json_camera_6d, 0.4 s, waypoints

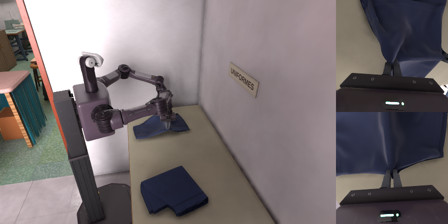R -2 115 1657, 0 82 58, 98 -10 14, 7. L -45 7 1834, 6 96 29, 17 28 -95, 4. Base. Camera 1033, -1 -86 -52
{"right": {"position": [-0.002, 0.115, 1.657], "rotation": [-0.175, -0.571, 0.802, 0.985, -0.098, 0.145], "gripper": 0.007}, "left": {"position": [-0.045, 0.007, 1.834], "rotation": [0.983, -0.105, 0.147, 0.171, 0.277, -0.945], "gripper": 0.004}, "base": [0.000, 0.000, 0.000]}

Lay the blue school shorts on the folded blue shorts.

{"right": {"position": [-0.004, 0.023, 1.601], "rotation": [-0.175, -0.569, 0.803, 0.984, -0.097, 0.146], "gripper": 0.005}, "left": {"position": [-0.048, -0.086, 1.778], "rotation": [0.984, -0.105, 0.148, 0.170, 0.263, -0.950], "gripper": 0.000}, "base": [0.000, 0.000, 0.000]}
